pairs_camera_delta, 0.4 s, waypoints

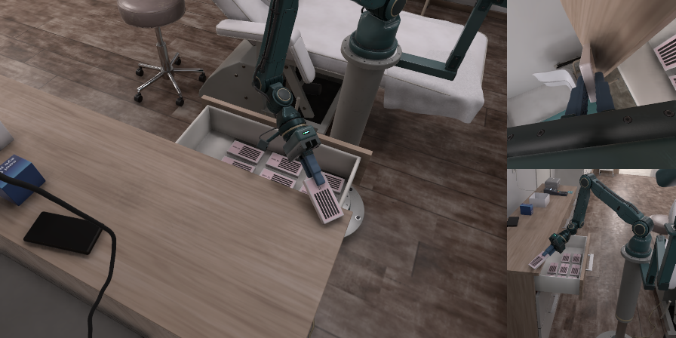R 151 28 825, 40 90 -17, -19 26 95, 12. Camera 851, 0 -62 -78

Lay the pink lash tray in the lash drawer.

position x=+1 y=-6 z=-11 rotation rx=+0.7 ry=-0.3 rz=+0.1 grip=-4
